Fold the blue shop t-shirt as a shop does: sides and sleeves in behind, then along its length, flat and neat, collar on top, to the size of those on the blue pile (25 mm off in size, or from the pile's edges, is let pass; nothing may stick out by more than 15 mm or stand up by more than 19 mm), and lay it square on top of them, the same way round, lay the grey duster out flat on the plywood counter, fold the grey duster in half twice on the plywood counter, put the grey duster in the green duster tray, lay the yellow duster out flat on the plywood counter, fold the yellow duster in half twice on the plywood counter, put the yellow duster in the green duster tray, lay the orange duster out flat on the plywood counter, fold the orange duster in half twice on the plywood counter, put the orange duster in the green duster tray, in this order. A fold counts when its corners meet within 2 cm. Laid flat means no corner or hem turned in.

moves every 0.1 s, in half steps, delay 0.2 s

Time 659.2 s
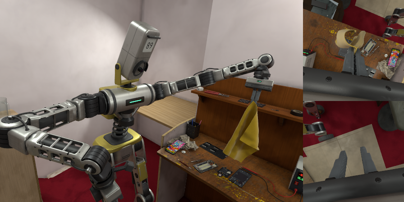C519 R477635362520597516562500422030e397574372 L626568453481595476421500562002e582547501

hold
hold
hold
hold
hold
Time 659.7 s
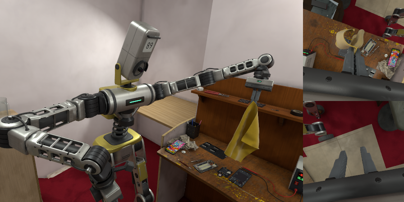C519 R477635362520597516562500422030e397574372 L626568453481595476421500562002e582547501

hold
hold
hold
hold
hold
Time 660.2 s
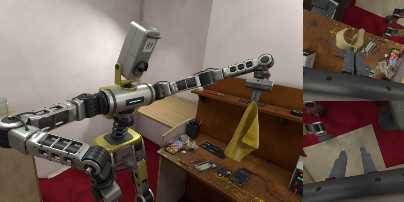C519 R477635362520597516562500422030e397574372 L626568453481595476421500562002e582547501

hold
hold
hold
L477486486
L455472471500502500500
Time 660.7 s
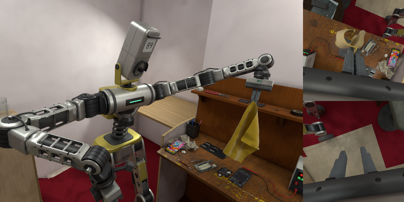C519 R477635362520597516562500422030e397574372 L626568453481595476421500562002e582547501

L443466463500504500500
L442470460
L441476458499504502500e494488500
L437482456
L430486452500502500500
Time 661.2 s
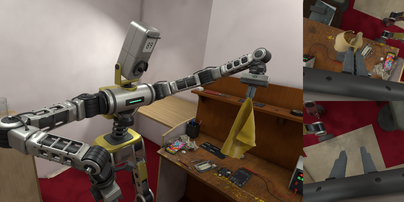C519 R477635362520597516562500422030e397574372 L614561445481595476422500563002e582546503

L426490446500502500500
L421492440499504502500
L416492438e490488475
L416492438500502500500
L416494438500502500500
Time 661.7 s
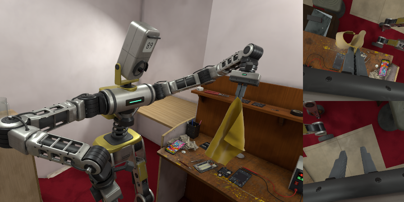C519 R477635362520597516562500422030e397574372 L593558431480595477424500565002e580544500

L420496440499504502500
L427498442
L434500447500502500500e479486463
L439500451
L442498454
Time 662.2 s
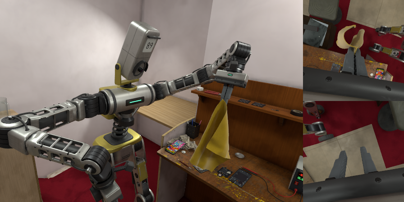C519 R477635362520597516562500422030e397574372 L572557415479595477426500567002e576542490

L446500455498502499500
L449500459
L451500459
L455500461499502502500
L461500465e473492469
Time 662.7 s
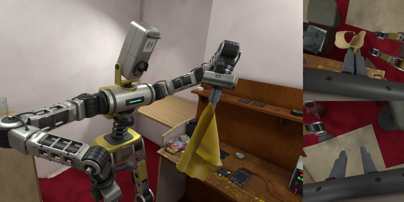C519 R477635362520597516562500422030e397574372 L556557403480595477426501568002e570539480

L477500481
L491498495
hold
hold
hold
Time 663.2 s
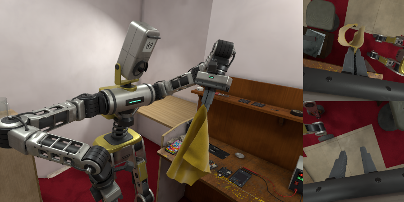C519 R477635363520597516562500422030e397574372 L549557397479595477427500568002e564538474

B496500498
B489500494
B480500488
B470500482
B461501477
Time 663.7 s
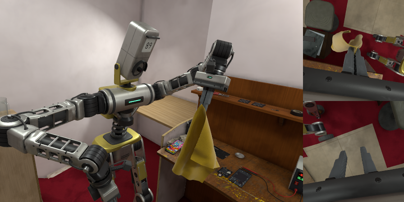C519 R474635364520597516561500421030e395574374 L547557398478595478428500569002e563538475

R497498501 B453501473
L497500501 B447502469
B441502465
B437502463
L499498502 B434502461
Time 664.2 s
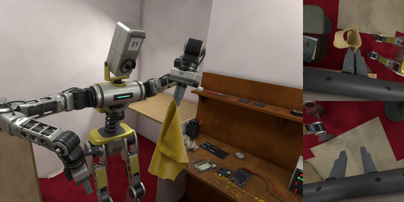C519 R442635385522597514552500415030e364574406 L518557410476595480436500577002e543538485

B432503460
B431503460
R499500502 B433502460
B436502462
B439502464
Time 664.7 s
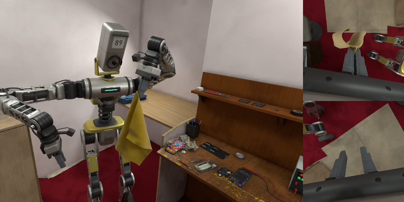C519 R408635416524597510540500408030e336574441 L487557430474595483447500585002e524538498

B444502467
B451502471
B458501475
B466500480
B475500485
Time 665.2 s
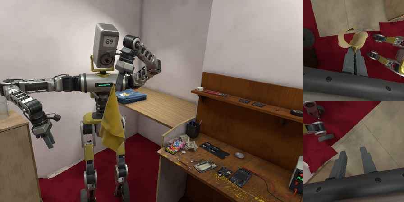C519 R380635447525597507528500404030e311574484 L460557452472595487458500591002e505538515

R503500497 L503502499 B485500491
B493500497
L503502497 B493500507
L501500498 B484500521
B471499536
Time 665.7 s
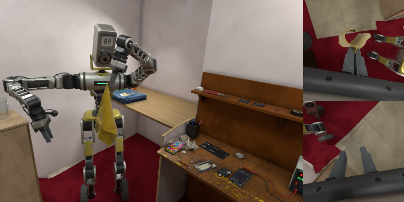C519 R373635458525597506524500403030e304574500 L453557459471595488461500592002e498538523

R501498504 L501496509 B459498549
R501498503 B451498559
L501498503 B445497567
B442496571
B442496572
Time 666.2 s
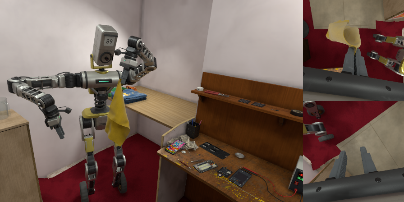C519 R386635471523597511541500409030e310574500 L465557486474595483446500584002e499538551

B445496569
B450497563
B457498554
B466499543
L499502496 B477499529
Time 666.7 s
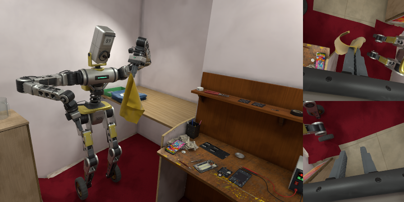C519 R400635494520597516563500422030e319574503 L472557529479595477427500568002e489538602

B489499514
R499502497 L500502494 B498500506
R499502497 B501500510
B501500521
B500500532
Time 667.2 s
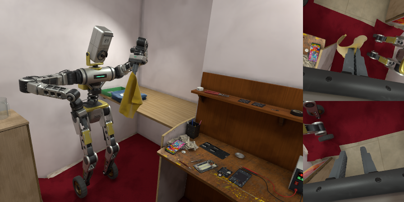C519 R403635501519597518569500427030e322574505 L473557542481595476422500562002e481538619

R502500501 L501500503 B499501542
B499500550
B499500558
B500500564
B500500570
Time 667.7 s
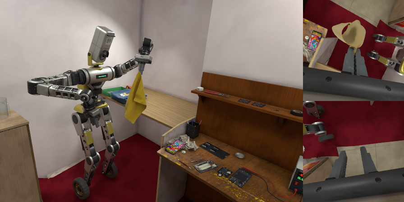C519 R421635506516597520579500438030e338574498 L484557557485595473413500550002e481538633

R502500501 L501500503 B500500574
B500500578
B500500580
B500500580
B500500579
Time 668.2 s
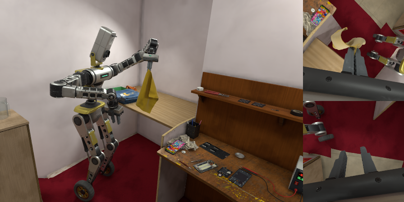C519 R452635522509597524593500462030e373574491 L498557588493595470403500524002e475538659

L500498500 B500500576
B500500573
B500500568
B500500562
L500500500502498501500 B500500555
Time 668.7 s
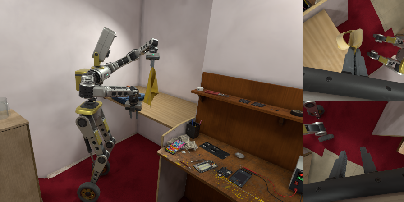C519 R478635547502597526600500490030e412574495 L503557623501595469400500495002e460538685

L501500498 B500500547
B500500539
R498500499 B500500529
B500500519
R499500497 L499500497 B500500509
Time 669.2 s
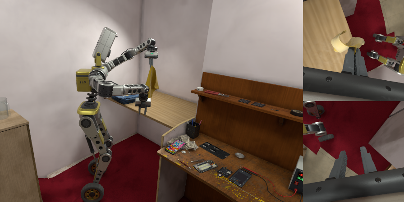C519 R490635566497597526600500509030e436574504 L501557645507595470403500476002e446538699

B503500507
L501500498 B509500517
B517501533
L504502506498500499500 B524501547
R503500503 B530501558
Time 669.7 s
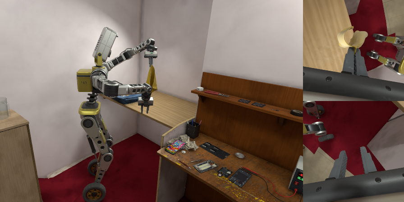C519 R495635572496597526599500514030e444574507 L502557652509595471404500471002e444538703

B534502566
R501500503 L500500500 B536503571
B536503572
B535502570
B533502565
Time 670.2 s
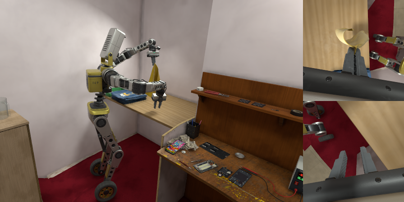C519 R521635606490597524593500537030e484574529 L508557685516595473414500449002e440538720

B529501556
B523501545
R499500497 B516501532
B508500517
R499498496
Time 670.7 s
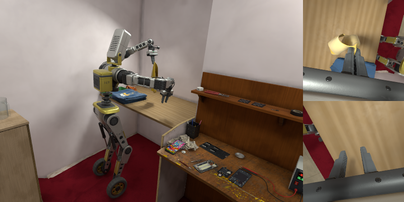C519 R536635641485597521583501556030e519574560 L507557716521595477427500432002e432538736

L502498494502500501500
hold
hold
hold
hold
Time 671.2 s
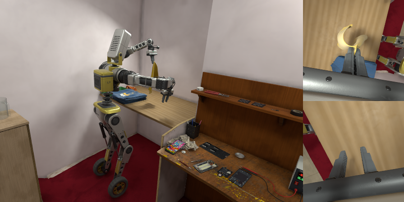C519 R537635643485597521582500558030e522574564 L507557717521595478428500431002e431538737

hold
hold
hold
hold
hold
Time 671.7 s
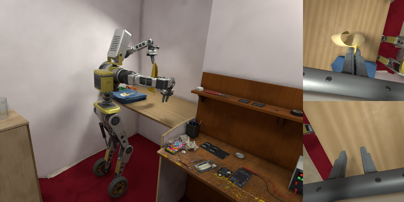C519 R537635643485597521582500558030e522574564 L507557718521595478428500431002e431538737

hold
hold
hold
hold
hold
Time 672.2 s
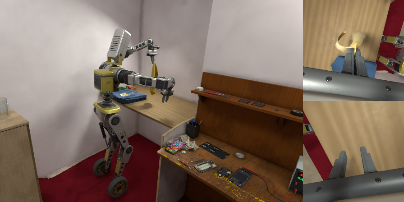C519 R537635643485597521582500558030e522574564 L507557718521595478428500431002e431538737

hold
hold
hold
hold
hold
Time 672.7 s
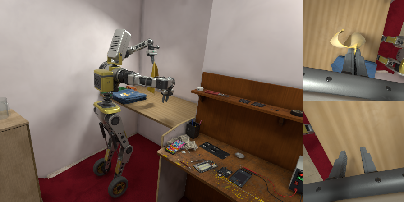C519 R537635643485597521582500558030e522574564 L507557718521595478428500431002e431538737

hold
hold
hold
hold
hold
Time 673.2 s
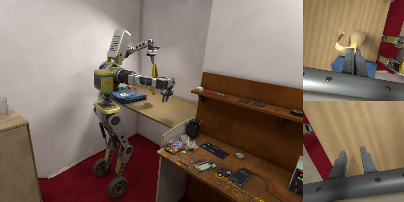C519 R537635643485597521582500558030e522574564 L507557718521595478428500431002e431538737

hold
hold
hold
hold
hold
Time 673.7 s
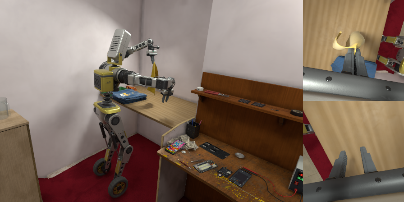C519 R537635643485597521582500558030e522574564 L507557718521595478428500431002e431538737

hold
hold
hold
hold
hold
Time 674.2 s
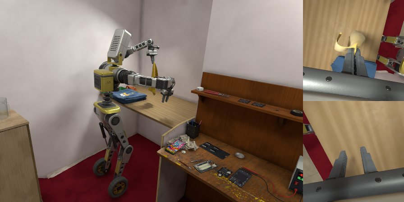C519 R537635643485597521582500558030e522574564 L507557718521595478428500431002e431538737

hold
hold
hold
hold
hold
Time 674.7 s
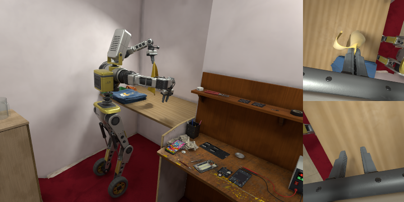C519 R537635643485597521582500558030e522574564 L507557718521595478428500431002e431538737

hold
R503492516506498506500
R508482532513496511503
R509480539517496512500
R507480539516496514500
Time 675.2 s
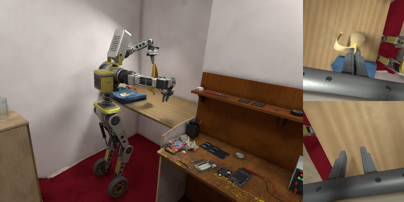C519 R537633646482595524581501558031e523574564 L507557718521595478428500431002e431538737

R507480539516496514500
R507480539516496514500
R508480537517496512500
R508480537517496512503
R507480539516496514500
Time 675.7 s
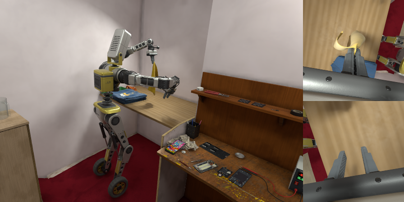C519 R540628656469587537579502562033e526574570 L507557718521595478428500431002e431538737

R507478539516496514500
R508480537516496514500
R508480537517496512500
R507480539517496512500
R507480539516496514503
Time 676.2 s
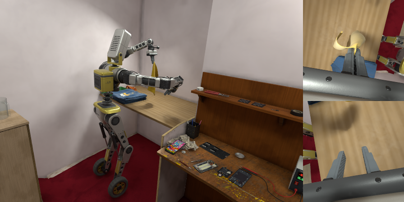C519 R542622666457576548576502565036e529576577 L507557718521595478428500431002e431538737

R508480537516496514500e511502536
R508480537517496512500e510504538
R509480539517496512500
R506482536515496512500
R503488522510498508500
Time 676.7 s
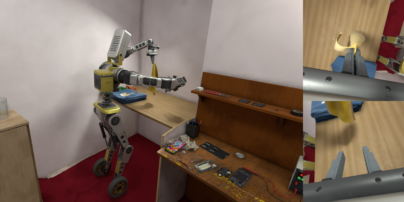C519 R545616677446562557573500568039e531578586 L507557718521595478428500431002e431538737

R502496507503500503500
hold
hold
hold
hold
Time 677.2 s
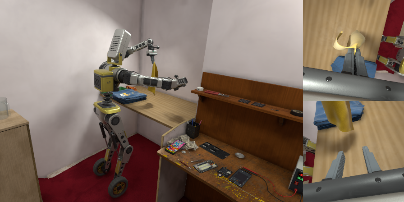C519 R545615681442556560572500570039e532580591 L507557718521595478428500431002e431538737

hold
R490482509505508504500
R481466519512516508500
R476460521516520510500
R475462523516520510497
R474466525515520512500
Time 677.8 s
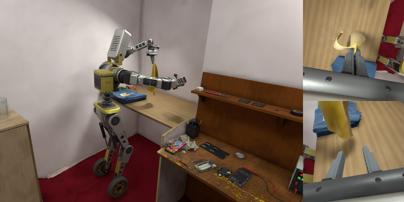C519 R542609684446549569578498562039e531580586 L507557718521595478428500431002e431538737

R474470525515520512496
R474472525516520510500e490518473
R474474527514520509500e490528480
R473480529514520509500e491524482
R472484530516520510500e493522489
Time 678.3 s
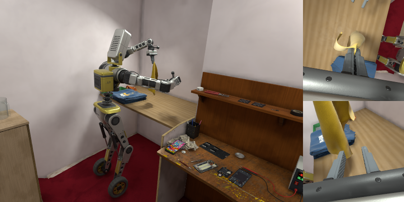C519 R535601691457534584589499546035e529584579 L507557717521595478428500431002e431538737

R473486533513516507500
R475486536509512503500
R478488543508510503500
R483490549508510503500
R483494553508512503500
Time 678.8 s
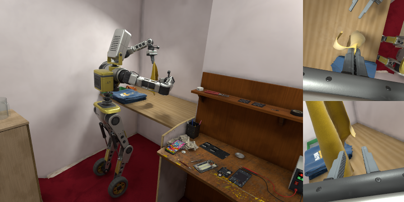C519 R529597699467523592594500534035e528587579 L507557718521595478428500431002e431538737

R484496552508510503500
R491496531504506501500
R499500510
hold
hold
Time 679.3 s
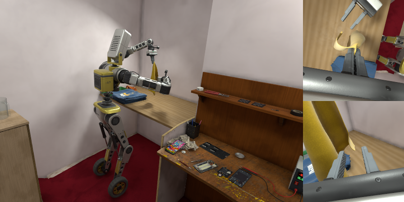C519 R526595711474517595597500526035e530588587 L507557718521595478428500431002e431538737

R500500500
hold
R498498506
R494498517
R491496526
R489496530
R490496528
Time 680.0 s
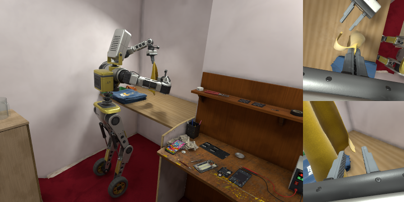C519 R525595713474518595597500526035e531588589 L507557718521595478428500431002e431538737

R488496528e505486527
R488494528e505484527
R490496528e503492527
R492498523e502494524
Re501494509
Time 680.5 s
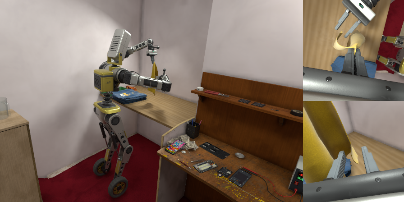C519 R522594721474518595597500526035e532585596 L507557718521595478428500431002e431538737

hold
hold
R500500500
R500502500500500500497
R501508498
R503516497
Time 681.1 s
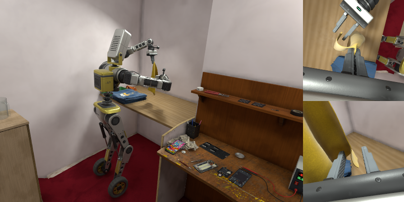C519 R521594723474518595597500526035e533584599 L507557718521595478428500431002e431538737

R503518497
R503516499500500500496
R501512498
R501508498
hold
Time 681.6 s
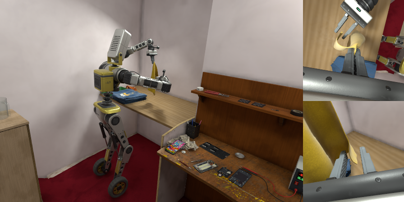C519 R521597723474518595597500526028e532587598 L507557718521595478428500431002e431538737

R500502500
hold
R500500500500500500490
hold
hold
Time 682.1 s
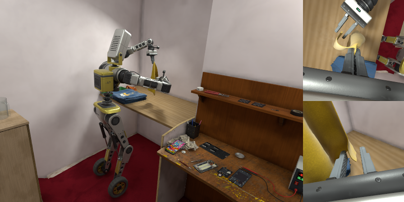C519 R521598722474518595597500526028e532588598 L507557718521595478428500431002e431538737

hold
R500500500500500500491
hold
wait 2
R500500500500500500495
hold
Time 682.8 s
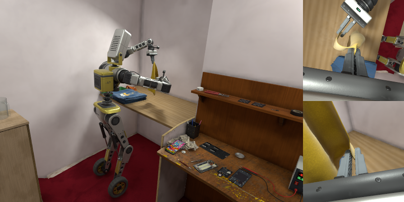C519 R522598722474518595597500526009e532588598 L507557718521595478428500431002e431538737

hold
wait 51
R498500499
hold
hold
hold
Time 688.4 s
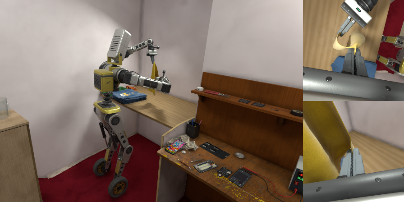C519 R521598722474518595597500526002e532588598 L507557718521595478428500431002e431538737

R512496496494494494500 L497510514503498497500
R525492490488488487500 L497522527506498496500
R529488491486486485500 L497526533508498496500
R529488491485486482500 L498526531508498496500
R529490491485486482500 L498526529508498494500
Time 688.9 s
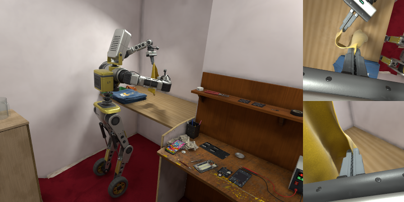C519 R525597721469526592594495533002e533585599 L506561722524595482429505430002e429539740

R528492493484488484500e503468520 L501526532508498494500
R527492495484488484500e502468520 L504526531508498494500
R527490495485486482500e501468526 L505524529508496494500
R527492495485486482500 L507524528508496494500
R527492497485488482500 L510526527506498494500
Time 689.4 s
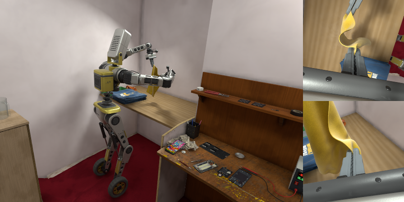C519 R532595719465542583589487544002e533579603 L507567730528595489430513430002e425542744

R529492497486492480500 L512526526508500494500
R530492498487496476500 L513526528508500494500
R530492498490498475500 L515526529509498493500e495508509
R530492500490498475500 L517528529511498493500e495506507
R532492499488500474500 L518530528511500493500e500510506
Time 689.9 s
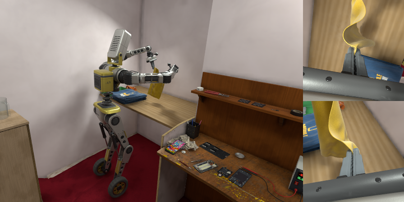C519 R540592718468559574581477554002e533571610 L510574737534594496432521430002e424546747

R532492501488500474500 L520530528509500493500e502516507
R529494502488498474500 L520526528509498493500e502514505
R528494504488498474500 L520522528509498493500e503510503
R526494505488500474500 L518520526510500495500e504508501
R521494507487500476500 L517518523510500495500e504508501
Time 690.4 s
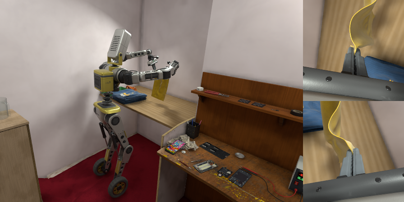C519 R548590718483573566573465558002e531564615 L515582745540592505434532432002e424549749

R520496509491502478500 L518516521509500493500e504508501
R518496509492504480500 L516514521508498494500
R516496508491504482500 L514512520508498494500
R516496510491504482500 L515510518508500494500
R515498512491506482500 L514510520508500494500
